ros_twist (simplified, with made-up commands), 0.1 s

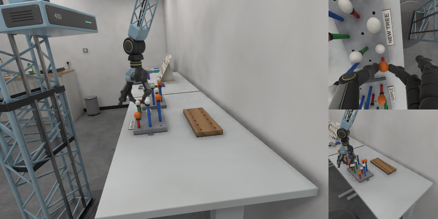R 340 224 96, -4 0 -100, -100 0 4, 19, tips 0 -22 174, 30 95 176, 0 21 177, -30 95 176. Camera 635 -721 364, -16 93 -32, 99 14 -8

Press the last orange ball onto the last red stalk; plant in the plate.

twist: {linear: {x: 0.008, y: 0.000, z: -0.026}, angular: {x: 0.00, y: 0.00, z: 0.00}}
gripper: {position: 0.004}
thumb: {thumb_x: 0.000, thumb_y: 0.000, thumb_z: 0.000}
index: {index_x: 0.000, index_y: 0.000, index_z: 0.000}
middle: {middle_x: 0.000, middle_y: 0.000, middle_z: 0.000}
ring: {ring_x: 0.000, ring_y: 0.000, ring_z: 0.000}
